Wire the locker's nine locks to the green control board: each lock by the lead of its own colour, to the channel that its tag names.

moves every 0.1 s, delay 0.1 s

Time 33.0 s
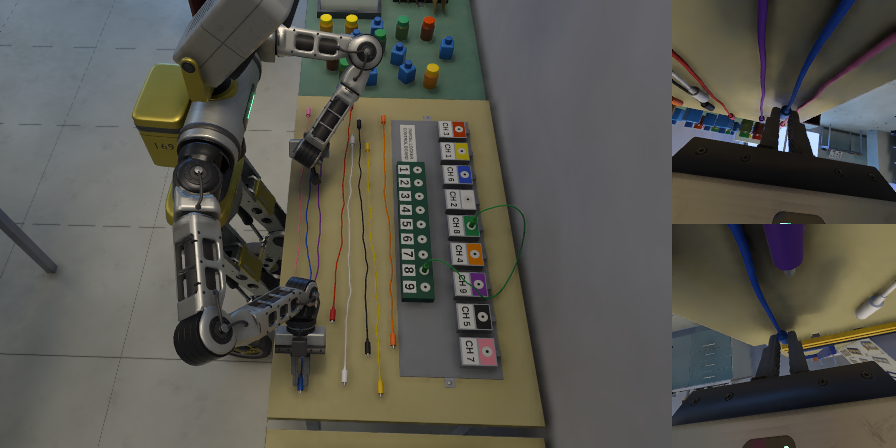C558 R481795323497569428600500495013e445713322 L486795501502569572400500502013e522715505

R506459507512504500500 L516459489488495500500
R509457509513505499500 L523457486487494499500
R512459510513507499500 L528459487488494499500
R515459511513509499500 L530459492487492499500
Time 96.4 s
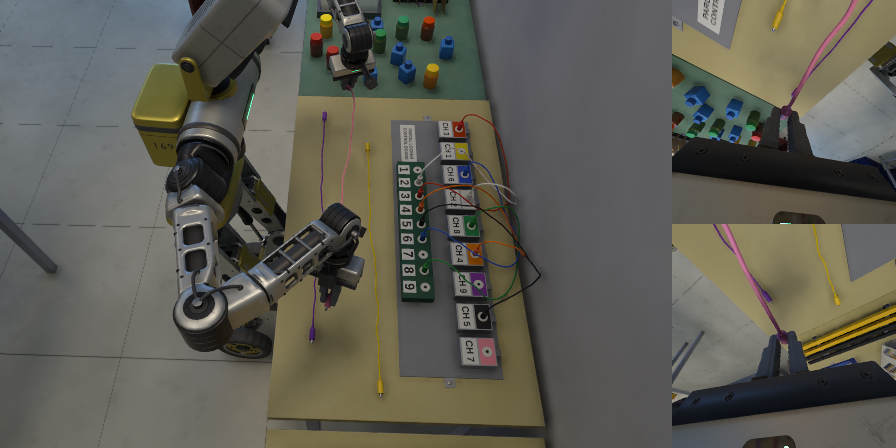C558 R500750354489596475592500460012e449695323 L512750512492596526405500468012e492689565

R542473492511514494500 L504473470489486495500
R543475492510515494500 L516475467490485495500
R543478492509515494500 L528478465490485494500
R544481491508515493500 L535481463490485493500
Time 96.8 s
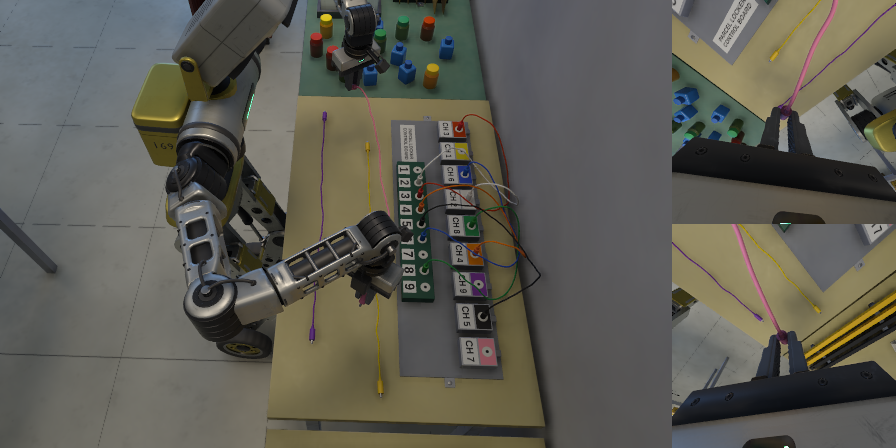C558 R518738350494600493581501441012e454689325 L517738498495600508415500448012e493684562

R544483491508516492500 L535483463491485493500
R544485491508516491500e519492510 L534485461492485493500
R545487491507516491500e521491512 L534487459492485492500
R545489492506516491500 L534490458492485491500
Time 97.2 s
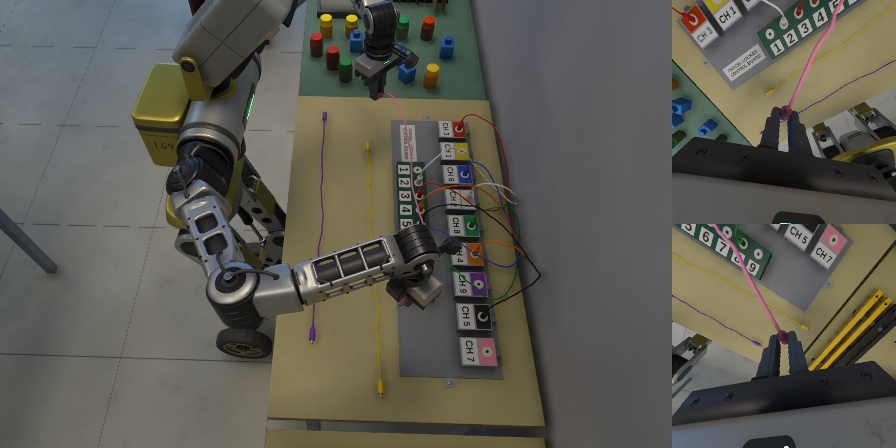C558 R538730346506600505564500424012e463686329 L531730481505600495429500430012e501679552

R544492492506516491500 L534492457493484491500
R543495492505516491500 L534495455494484491500
R543498493505516490500 L533497454495485490500e517491460
R542501494504515490500 L531501453495485490500e515492458
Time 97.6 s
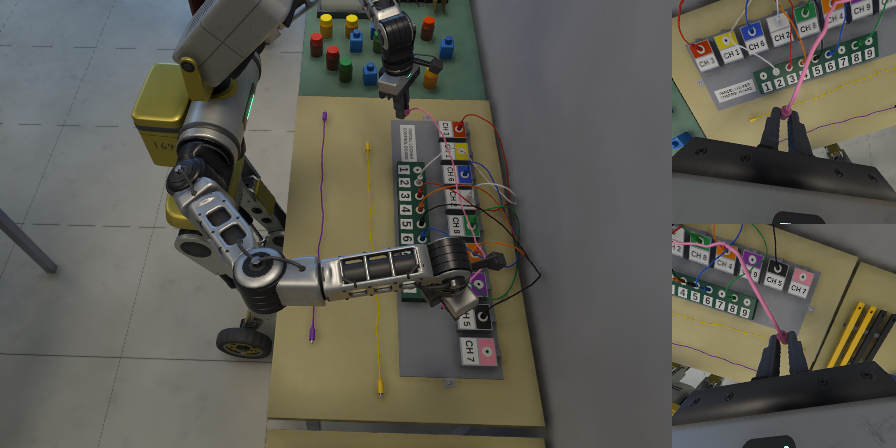C558 R557727342521597510544500410012e473685335 L546727461519597488448500415012e509675538

R541504494503515490500 L529504452495485489500e513494456
R538508495503515490500 L527508452496486489500
R535512496503514490500 L524512452497487489500
R532516497502513490500 L520517452497487490500
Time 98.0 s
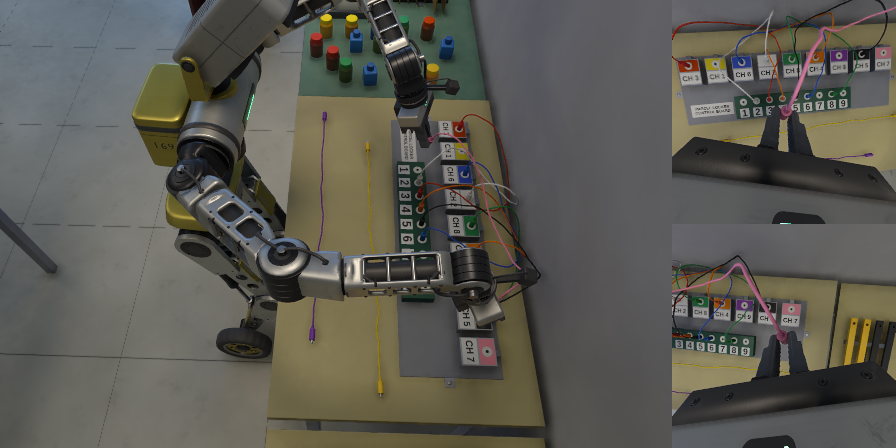C558 R572729339535593509525500403012e482687341 L556728442534593487465500406012e515673518

R529520498501512490500e507510505 L517521453498488489500
R525525500501511490500e504511502 L513526456499489489500
R520531500501510490500e500515498 L509531458499491489500
R515537501500508490500e498517495 L504537463499493490500
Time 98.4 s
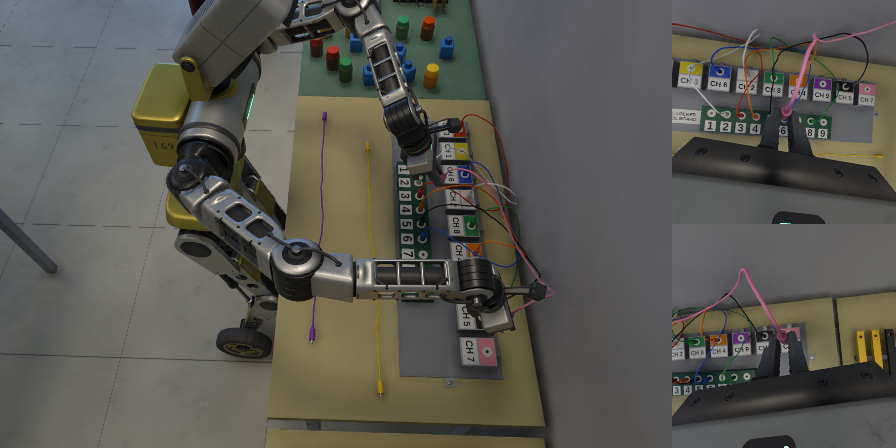C558 R586739338551586503505500400012e486692343 L563739419551586492485500401012e516677494

R510541501500506491500e497516495 L499542468499494490500
R505545501500504492500 L495547476500496491500
R501548501500503492500 L492550482500497492500e498537475
R499551502500502494500 L491552488500498494500e501547486
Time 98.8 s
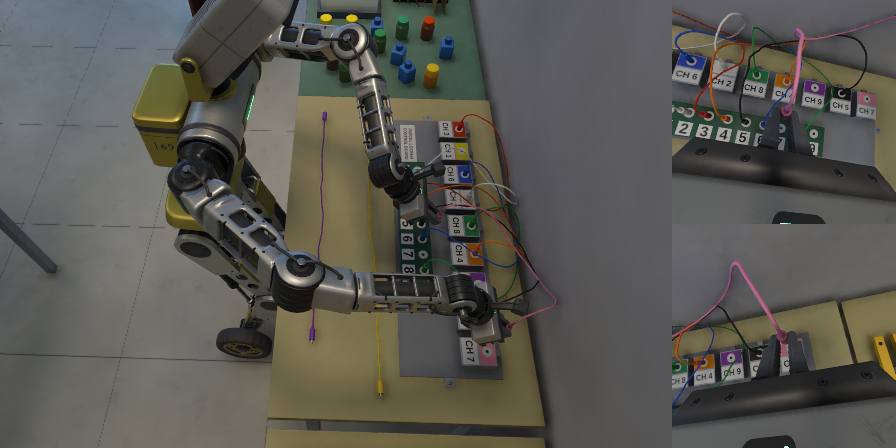C558 R590755338561579498497500400012e485700342 L562755407561579496493500400012e514688476

R498550502500501496500 L492552493500499496500e501550493
R499542501500500497500 L494543497500500497500
R499530500 L497530499e498530500
R499514500 L499514500e499518503
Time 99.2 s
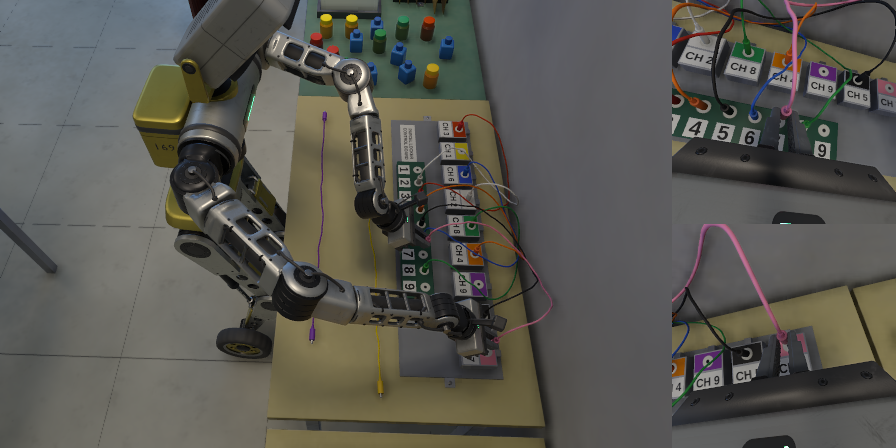C558 R589777339567575497495500400012e485710342 L559777403566575497495500400012e514707471

L500505502e500506501
R500501500 Le501502502
hold
hold
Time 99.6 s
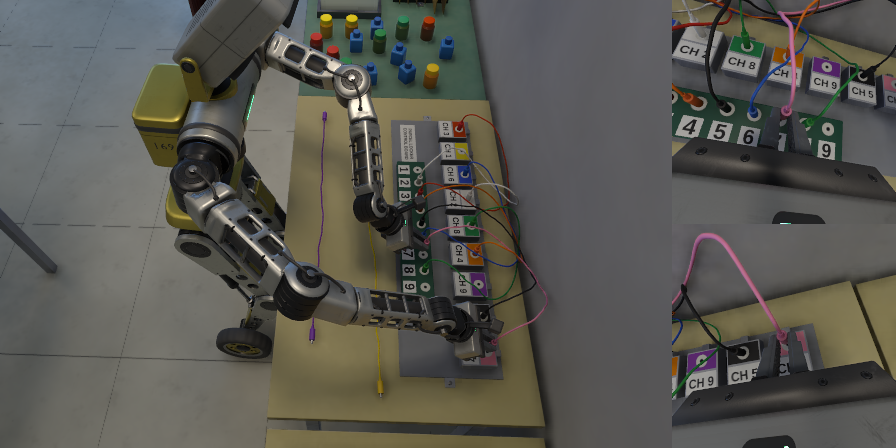C558 R589780339567574497495500400012e486712343 L559780404567574497495500400012e514712472

L500500500
hold
R500504500 L500505500
R500511500 L500513500
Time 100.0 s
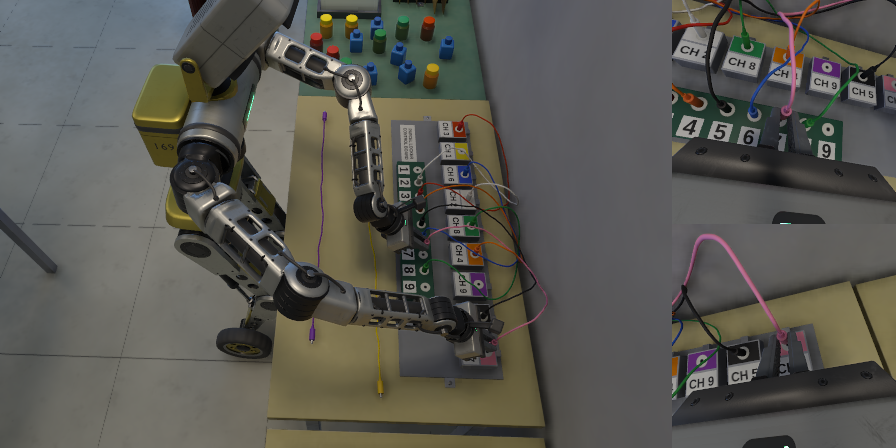C558 R589780339567574497495500400012e486712342 L559780404567574497495500400012e514712472

R500515500 L500516500
R500513500 L500514500e497515500
R500510500 L500511500e497514501
R500508500 L500509500
